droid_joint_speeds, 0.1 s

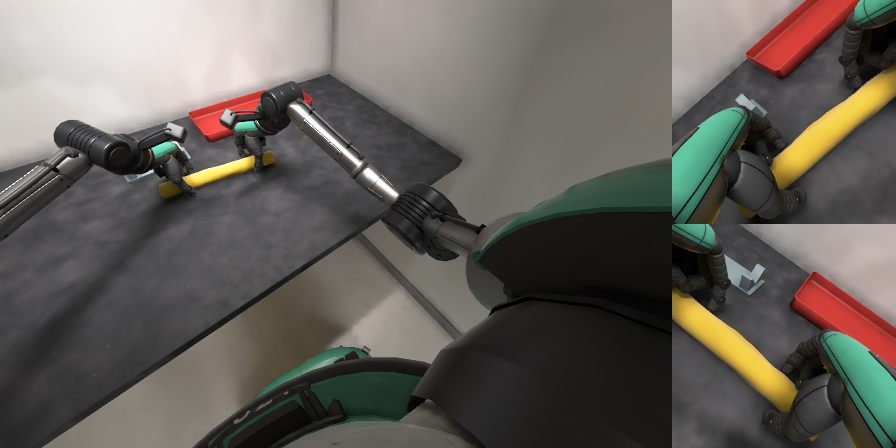R joints 49 16 -29 77 36 -69 10, 639 -90 876, -4 18 -98, 96 30 2, 28, tips 15 16 124, 15 76 125, 6 43 74, -10 40 66, -21 39 60. L joints 68 29 -68 80 48 -57 44, 631 55 876, -1 -19 -98, -98 17 -2, 32, tips 15 -14 125, 15 -78 125, 6 -43 74, -10 -40 66, -21 -39 60. Torso joints 256. Base. Camera 115 -37 1299, 49 -31 -82, -47 -88 5

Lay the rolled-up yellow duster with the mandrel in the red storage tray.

[0.00, -0.01, 0.00, -0.02, 0.00, 0.01, -0.01, 0.67, 0.003, 0.012, 0.000, 0.000, 0.000, 0.000, 0.000, 0.000, 0.000, 0.000, 0.000, 0.000, 0.000, 0.000, 0.000, 0.01, -0.02, 0.00, -0.04, 0.01, 0.01, -0.02, 0.68, 0.000, 0.020, 0.004, -0.004, -0.027, 0.004, 0.000, 0.000, 0.000, 0.000, 0.000, 0.000, 0.000, 0.000, 0.000, -0.001, 0.000, 0.000, 0.00]
